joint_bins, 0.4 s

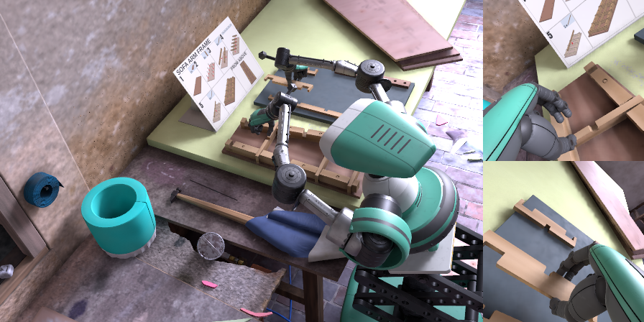R joints 131 66 -99 74 58 -108 101, 582 -569 116, 0 0 -100, -21 -98 0, 31, tips 15 23 124, 23 69 125, 6 69 125, -9 40 60, -21 40 54. L joints 128 -14 -87 61 67 -81 71, 599 -227 147, 3 -4 -100, -99 12 -3, 25, tips 15 -27 125, 24 -67 126, 6 -66 126, -10 -41 66, -22 -39 60. Torso joints 61. Base. Camera 42 1073 1445, 32 -62 -71, -93 -34 -12

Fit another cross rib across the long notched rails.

137 126 124 125 129 124 124 44 128 128 128 128 128 128 128 128 128 127 129 127 128 130 126 129 128 129 128 128 127 128 66 128 128 128 128 128 128 128 128 128 128 128 128 128 128 128 127 128 128 128
